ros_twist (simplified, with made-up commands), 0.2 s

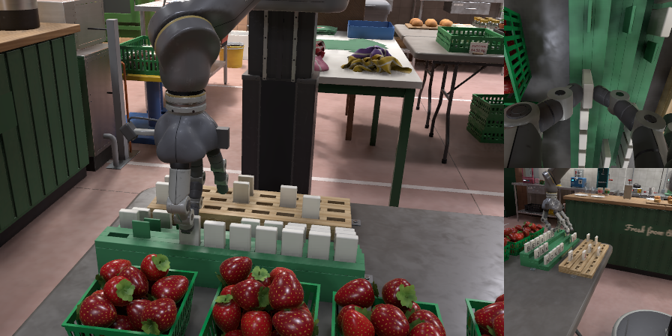R 740 -21 118, 0 0 -100, -100 -4 0, 8, tips 0 -17 176, 30 110 168, 0 14 178, -30 110 168. Base. Camera 1423 217 500, -91 -18 -38, -20 98 2

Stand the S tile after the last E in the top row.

twist: {linear: {x: -0.001, y: 0.002, z: -0.021}, angular: {x: 0.00, y: 0.00, z: 0.00}}
gripper: {position: 0.000}
thumb: {thumb_x: 0.000, thumb_y: 0.000, thumb_z: 0.000}
index: {index_x: 0.000, index_y: 0.000, index_z: 0.000}
middle: {middle_x: 0.000, middle_y: 0.000, middle_z: 0.000}
ring: {ring_x: 0.000, ring_y: 0.000, ring_z: 0.000}
cmd_vel: {linear: {x: 0.000, y: 0.000}, angular: {z: 0.00}}
